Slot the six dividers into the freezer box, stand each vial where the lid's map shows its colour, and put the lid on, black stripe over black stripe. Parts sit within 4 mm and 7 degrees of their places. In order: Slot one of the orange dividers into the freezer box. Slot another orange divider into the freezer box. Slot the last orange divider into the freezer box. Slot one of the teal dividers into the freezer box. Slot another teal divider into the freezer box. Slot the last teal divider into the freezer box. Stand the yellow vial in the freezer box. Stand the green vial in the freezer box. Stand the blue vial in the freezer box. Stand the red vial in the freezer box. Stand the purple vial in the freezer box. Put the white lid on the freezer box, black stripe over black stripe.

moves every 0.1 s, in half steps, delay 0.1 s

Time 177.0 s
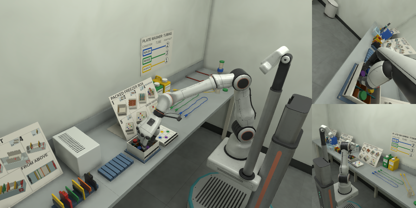C530 R501721500489599506438498422010t520544676i522588678m509564589r485561579l469559572e623624532

Rt500498500i499502500
Rt501495500i500505500m500499502r500499502l500499502
Ri500504500m500501505r500500505l500500504
Rt501497500i500503500m500499506r500498505l500498505
Rm499499511r500497509l501497508
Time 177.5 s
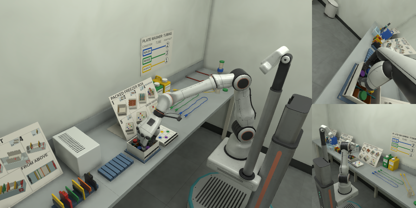C530 R501721500489599506438498422018t521539676i522593678m509564592r485560583l468559575e623624532

hold
Rm499501505r500501505l501500504
Rm500500503r500500503l501500502
Rm500500503r500500503l501500502
Rm500500503r500499502
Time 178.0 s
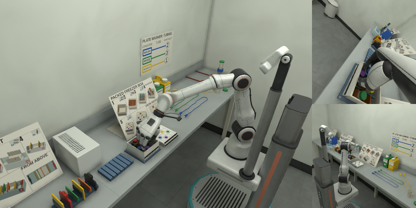C530 R501721500489599506438498422018t521539676i522594678m509562602r486558592l469556583e623624532

R501496502t500496500i499503500m500500503r500499502
R501478502t500491500i499509500l501499501
R501456502500502500500t500486500i499514500
R504446505499514498500t500483500i500517500
R505448509497528497500t500482500i500518500
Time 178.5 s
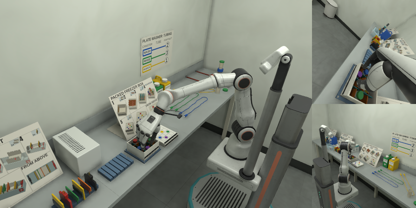C530 R501715501489599506436498423034t521528676i521605678m509562606r486557594l470555585e624623532

R509452516499534498500t500482500i500518500
R511458525499534498500t500482500i500518500
R516466534499534498500t500482500i500517500
R518474540499534498500t501485501i500517500
R518478543499536498500t501485500i501511500
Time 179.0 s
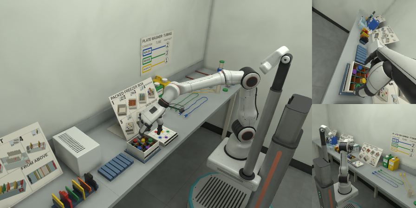C530 R504705507494600507415498447077t521500677i521634678m509562606r486557594l470555585e634621532

R518484545499536498500t501487498i501511498
R519490547500534500500t500492498
R519492547500534500500
R520494546499534498500
R519496544499532498500
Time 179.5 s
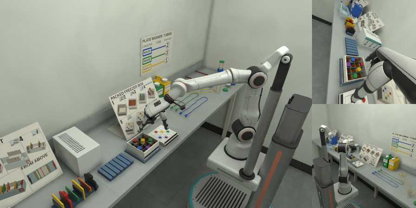C530 R509701519496600505402498478099t521485675i522648676m509562606r486557594l470555585e644620533

R513498528502520499500
R505500512
hold
hold
R503498500
